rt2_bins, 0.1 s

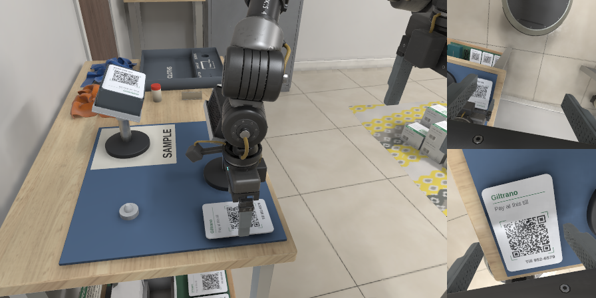R 522 -175 60, 0 0 -100, -4 -100 0, 105. L 312 -54 323, 0 0 -100, 0 100 0, 110. Base. Camera 641 269 546, -15 -79 -60, -98 18 2

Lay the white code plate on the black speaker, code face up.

0 127 126 126 128 128 128 12 128 128 128 128 128 128 0 128 128 128
